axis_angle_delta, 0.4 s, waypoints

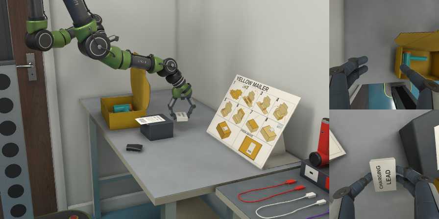R 609 -192 871, 1 5 -100, -94 34 0, 45, tips 0 -31 145, 12 31 147, -12 31 147. L 445 276 1035, 33 -11 -94, -15 -99 6, 70, tips 0 44 144, 12 -43 145, -12 -43 145. Base. Camera -164 -1618 1429, 41 86 -31, 90 -43 0

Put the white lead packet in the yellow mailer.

right position: -3.5 -1.6 4.2; rotation: 0.18 0.41 -0.89 24.0; gripper: 3.0; thumb: 0.0 0.9 -0.2; index: 0.0 -0.7 -0.1; middle: 0.0 -0.8 -0.1
left position: -0.1 0.0 0.0; rotation: 0.20 -0.98 0.09 0.1; gripper: 7.0; thumb: 0.0 0.0 0.0; index: 0.0 0.0 0.0; middle: 0.0 0.0 0.0
base: 0.0 0.0 0.0
